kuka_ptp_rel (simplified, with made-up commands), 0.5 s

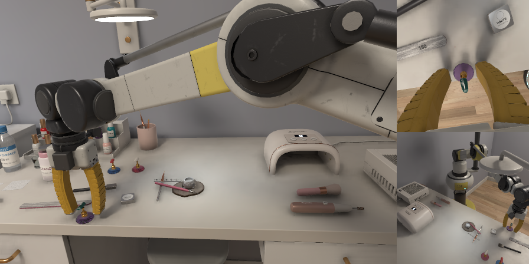R joints -16 72 104 0 90 60, 792 218 21, 0 0 -100, -70 -72 0, 46. Torso joints 6. Camera 210 339 379, 74 -59 -32, -64 -77 -5

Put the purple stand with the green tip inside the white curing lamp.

PTP_REL {A1 -0.23, A2 0.02, A3 1.24, A4 0.00, A5 0.04, A6 0.24}
GRIP(54.4)
